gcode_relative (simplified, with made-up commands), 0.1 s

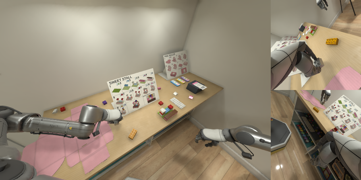R 433 -365 9, 0 -1 -100, 30 95 -1, 22, tips 14 24 134, 17 77 136, 7 47 80, -11 43 71. L 453 196 82, 25 16 -95, -53 85 0, 14, tips 15 -29 134, 17 -70 135, 7 -49 68, -11 -47 60. Base. Head 9 40. Camera 137 14 643, 76 12 -64, 16 -99 0

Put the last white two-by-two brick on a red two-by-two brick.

T1 G91 G1 X0.0 Y0.0 Z0.0 A0.0 B0.0 C0.0 S21.8
T2 G91 G1 X-2.1 Y-16.0 Z0.4 A0.1 B-0.2 C0.5 S0.5
